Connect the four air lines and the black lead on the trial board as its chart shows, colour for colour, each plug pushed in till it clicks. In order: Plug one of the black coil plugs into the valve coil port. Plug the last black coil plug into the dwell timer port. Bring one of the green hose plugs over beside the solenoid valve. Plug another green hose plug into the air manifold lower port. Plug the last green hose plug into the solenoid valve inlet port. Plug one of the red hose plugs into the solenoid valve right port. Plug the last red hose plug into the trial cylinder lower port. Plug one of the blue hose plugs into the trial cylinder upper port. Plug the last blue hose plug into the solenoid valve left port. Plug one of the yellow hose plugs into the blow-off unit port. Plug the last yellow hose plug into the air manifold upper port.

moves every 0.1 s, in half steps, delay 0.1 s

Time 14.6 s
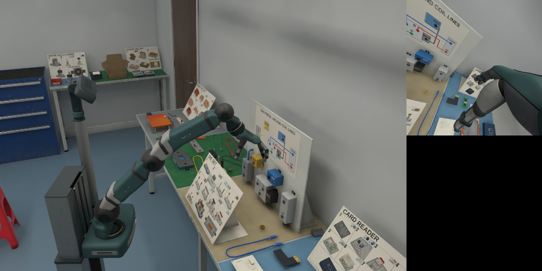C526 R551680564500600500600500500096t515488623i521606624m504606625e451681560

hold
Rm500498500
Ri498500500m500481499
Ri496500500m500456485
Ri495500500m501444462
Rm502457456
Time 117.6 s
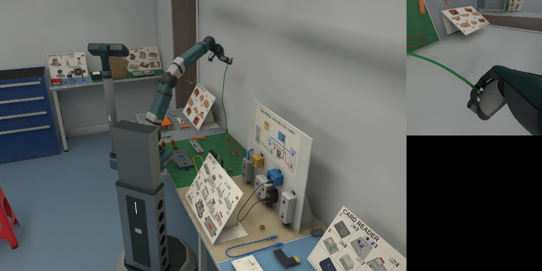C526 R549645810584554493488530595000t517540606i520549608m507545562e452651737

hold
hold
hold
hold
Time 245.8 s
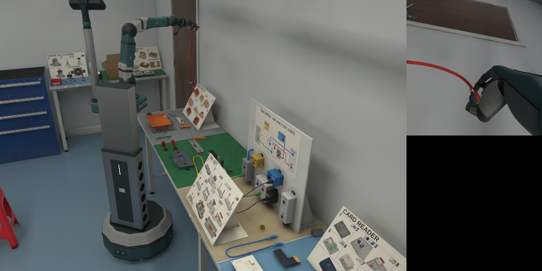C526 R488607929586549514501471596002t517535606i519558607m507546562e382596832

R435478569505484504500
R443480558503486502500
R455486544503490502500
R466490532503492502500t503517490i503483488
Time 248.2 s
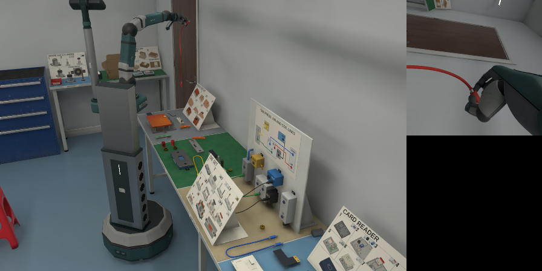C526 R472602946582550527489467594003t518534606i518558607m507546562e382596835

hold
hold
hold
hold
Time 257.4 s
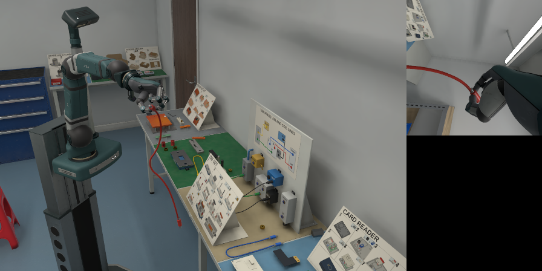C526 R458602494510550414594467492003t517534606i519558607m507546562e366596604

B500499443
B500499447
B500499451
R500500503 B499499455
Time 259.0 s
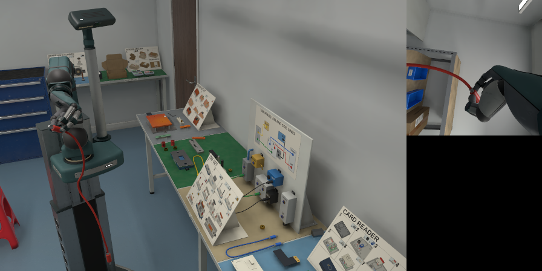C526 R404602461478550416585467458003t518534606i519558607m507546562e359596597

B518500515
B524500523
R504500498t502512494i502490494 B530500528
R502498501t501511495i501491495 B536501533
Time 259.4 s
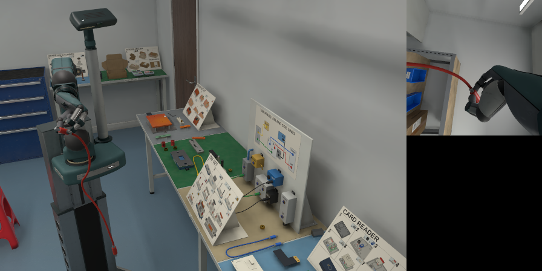C526 R413602456481550416586467461003t518534606i519558607m507546562e366596590

Rt502511495 B541502538
B547502541
B552503542
R503502500500500500500 B556503545
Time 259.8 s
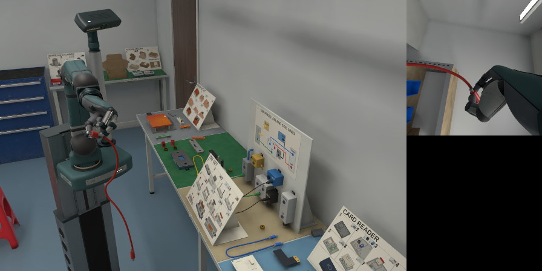C526 R441602449489550414589467469003t519534606i518558607m507546562e382596577

B560504547
Rt501511495 B564504548
B567504549
B569505549
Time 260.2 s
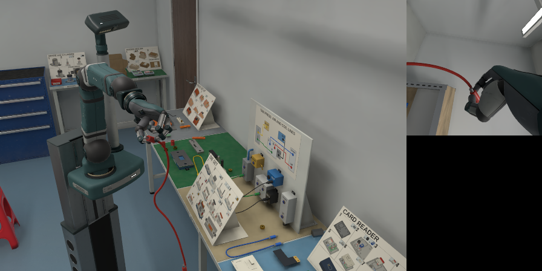C526 R475602445499550413592467480003t519534606i518558607m507546562e399596566

B572505550
B573505549
B574505549
B574505549
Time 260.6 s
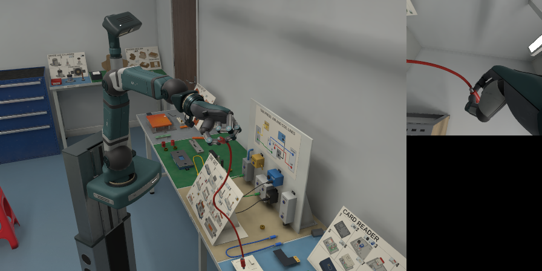C526 R522602444512550414594467494003t518534606i518558607m507546562e427596553

B573504547
B572504547
B572504547
B569504546
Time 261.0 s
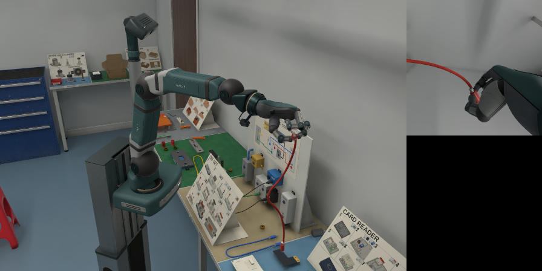C526 R574602452527550418594467511003t518534606i518558607m507546562e467596541

B566504543
B563503541
B560503538
B555503537
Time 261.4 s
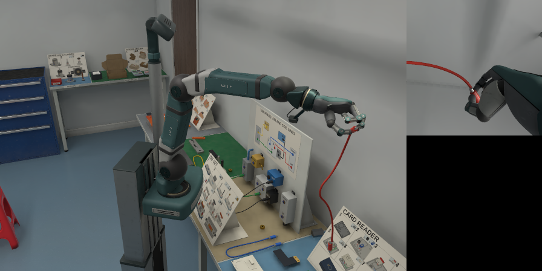C526 R615602463538550422592467523003t518534606i518558607m507546562e495596538

R499498502 B551503533
B546502529
B541502524
B535501521
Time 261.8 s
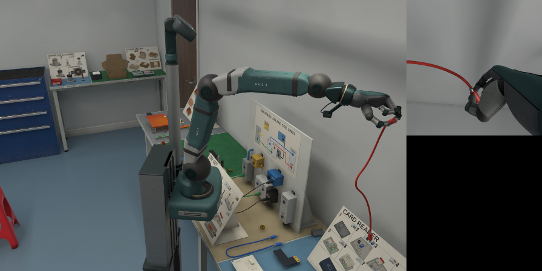C526 R644602477546550427589467533003t518534606i518558607m507546562e516596538

B530501516
R496498499 B523501512
B517501508
B510501504
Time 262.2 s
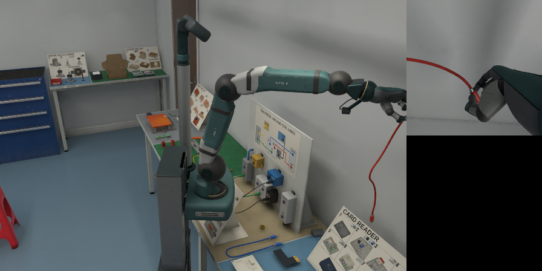C526 R660602485550550429587467538003t518534606i518558607m507546562e527596539

hold
hold
hold
R500500500
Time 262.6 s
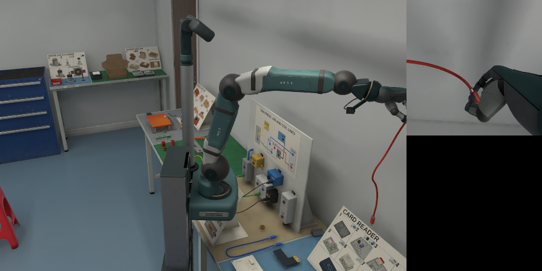C526 R661602485550550429587467538003t518534606i518558607m507546562e528596539

hold
hold
hold
hold
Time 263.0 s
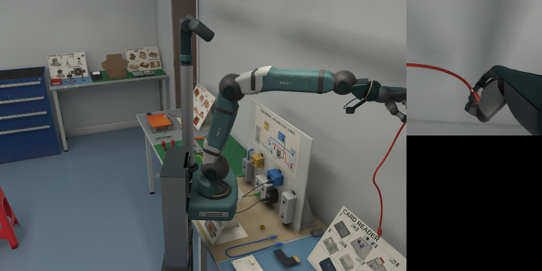C526 R661602485550550429587467538003t518534606i518558607m507546562e528596539

hold
hold
B500500500
hold
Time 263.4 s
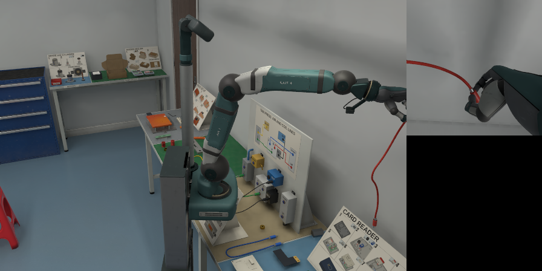C526 R661602485550550429586467538003t518534606i518558607m507546562e528596539

hold
hold
hold
hold
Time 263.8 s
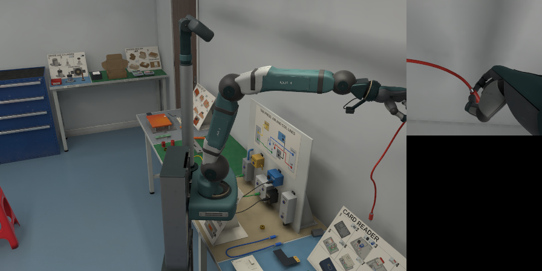C526 R661602485550550429586467538003t518534606i518558607m507546562e528596539

hold
hold
hold
hold
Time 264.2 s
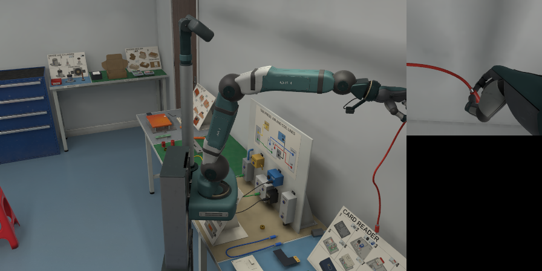C526 R661602485550550429586467538003t518534606i518558607m507546562e528596539

hold
hold
hold
hold
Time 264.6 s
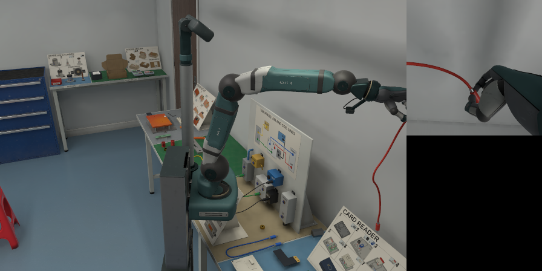C526 R661602485550550429586467538003t518534606i518558607m507546562e528596539

hold
hold
hold
hold
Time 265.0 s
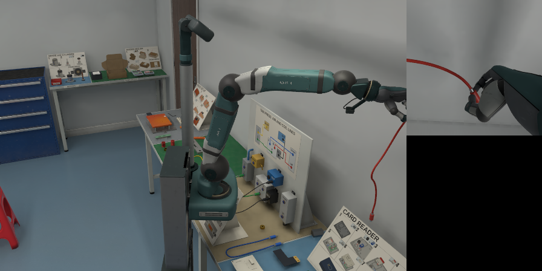C526 R661602485550550429586467538003t518534606i518558607m507546562e528596539

hold
hold
hold
R498500503498498503500
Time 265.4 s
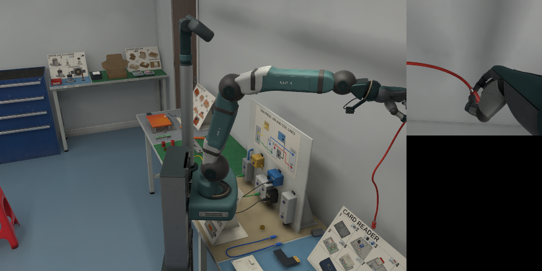C526 R661602485550550429586467538003t518534606i518558607m507546562e528596539

R492500507497498508500
R489500512495496511500t500511494
R487502515493494512500
R483502520491494516500
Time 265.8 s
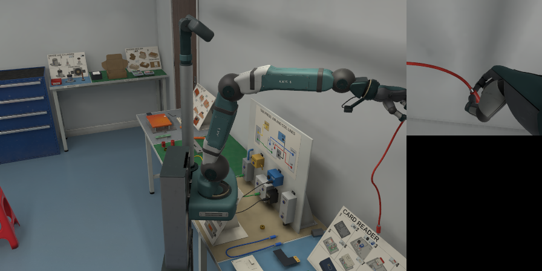C526 R660602487549551429587474541003t518534606i518558607m507546562e527596540

R481502526491492519500
R478500533489488522500t501512494i502490495
R474500538488486523500
R470500548486484527500t502514493i503488493
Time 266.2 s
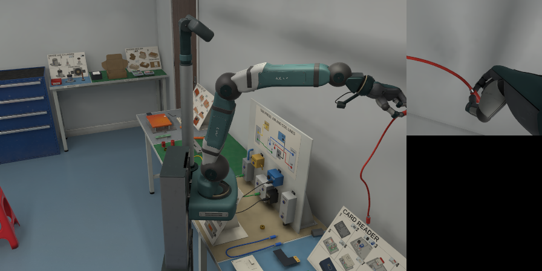C526 R655603493547551428587490549003t517534606i518558607m507546562e524596541

R467502555486480529500t502516491i503486491
R464500566486476529500t502518490i501484490
R463500572486474529500t504519489i498483489
R461500578486472529500t505521487i502480486
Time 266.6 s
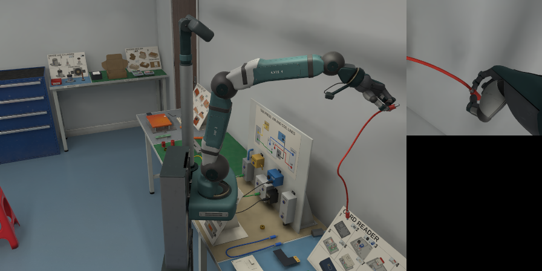C526 R648603506547553429578514561002t516535605i520558608m507546562e520595543

R461498583487470528500
R462498589488470526500
R463498594490468525500
R462498599492468521500
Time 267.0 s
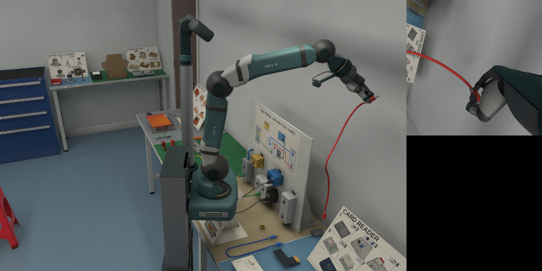C526 R640603523552555434558534574002t517535605i518558608m507546562e516595544

R465498603494470518500
R466498604495470516500
R466498604498472513500
R467498607499472512500
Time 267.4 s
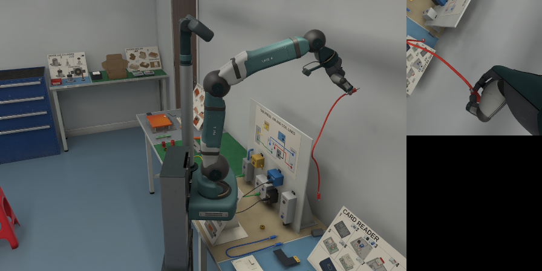C526 R632603544558559444535544583002t517535605i518558608m507546562e514595544

R465496608501474508500
R465498608502476507500
R465500608505478506500
R465500608505480506500
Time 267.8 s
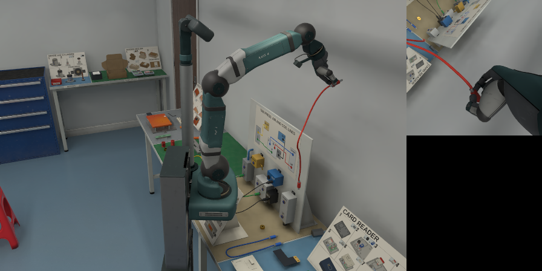C526 R625602566564562455517546587002t517535605i518558608m507546562e513595544

R463500609506480505500
R461500608508482503500
R458500608509482504500
R457504607510484503500
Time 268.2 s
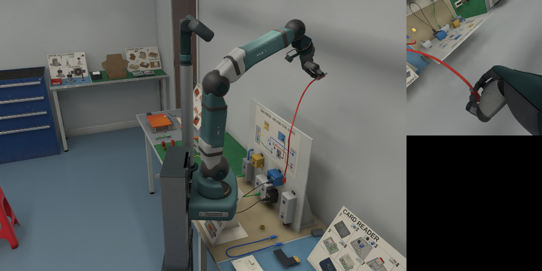C526 R618602587568566467503543590002t517535605i518558608m507546562e514595544

R455506606510484503500
R452506603510484503500
R449508601510484503500
R446512602512486504500
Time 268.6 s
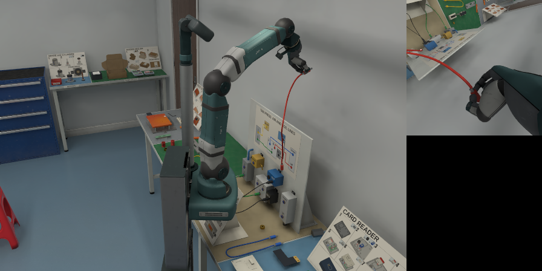C526 R609603609570569480491537593002t517535605i518558608m507546562e515595545

R444514600512486504500t504520488
R442516599513484502500
R442520596513484502500
R442526594512486504500
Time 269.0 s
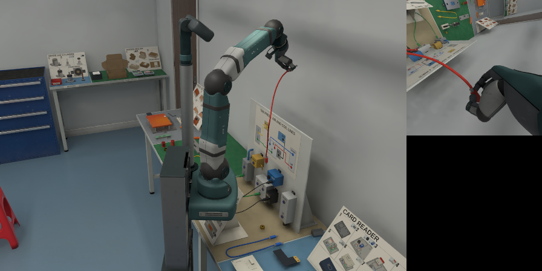C526 R598606629570571492481529594002t518535605i518558608m507546562e516595546

R442530594512486504500
R440534592513486502500
R441538588513486502500
R443544585512486501500
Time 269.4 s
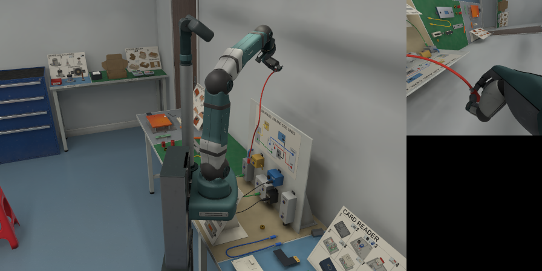C526 R587613648569572505471522593002t518535605i518558608m507546562e517595549

R445550582512486501500
R449554577512488501500
R453558572513490499500
R457558563513490499500
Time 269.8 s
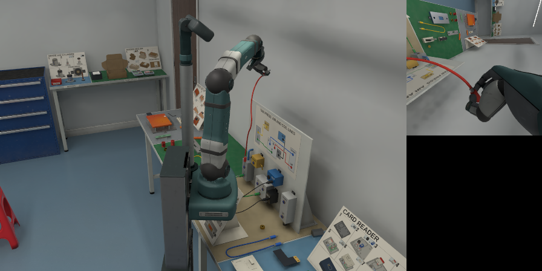C526 R577624664568571516462515591002t518535605i518558608m507546562e517596552

R462556556513492499500
R466554550511492498500
R471550543508492499500
R476544537508494499500
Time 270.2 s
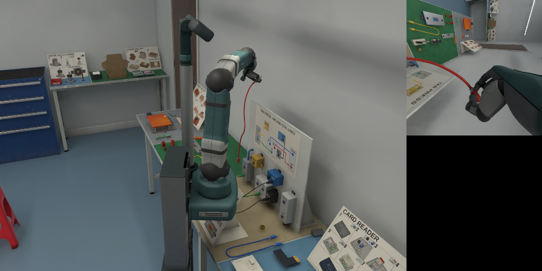C526 R570635676568569526457509590002t518535605i518558608m507546562e518596555

R480540530508496499500t503519489i504481486
R485536521506496499500t502515492i503484489m500500499
R488532516506496499500t502511495i503487492
R492526514t502508497i502490494
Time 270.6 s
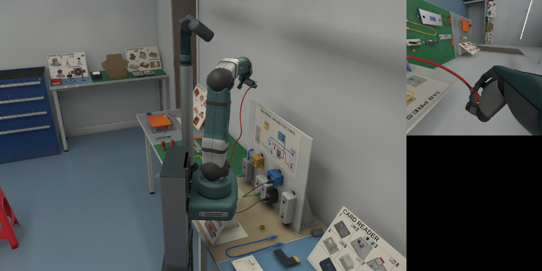C526 R567644682568567531454505589002t518535606i519558607m507546562e518596558

R496520509503498500500i502490494
R496514505503498500500m500500501
hold
R498502499
